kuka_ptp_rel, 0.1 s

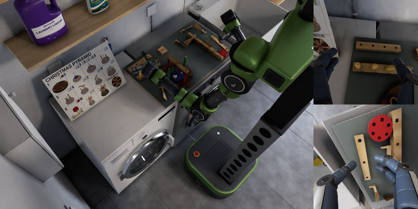R joints 11 5 107 -38 -104 -100, 482 -361 935, 10 4 -99, 20 98 6, 38, tips 0 -29 146, 12 27 147, -12 26 147. L joints 10 9 96 49 -75 63, 671 229 974, 71 0 -71, 0 -100 0, 120, tips 0 69 146, 12 -68 147, -12 -68 146. Torso joints 699. Base. Camera -123 863 2198, 37 -36 -86, -68 -73 1

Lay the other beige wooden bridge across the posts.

R: PTP_REL {A1 0.08, A2 -0.07, A3 -0.86, A4 0.16, A5 0.60, A6 0.30}
L: GRIP(120.0)
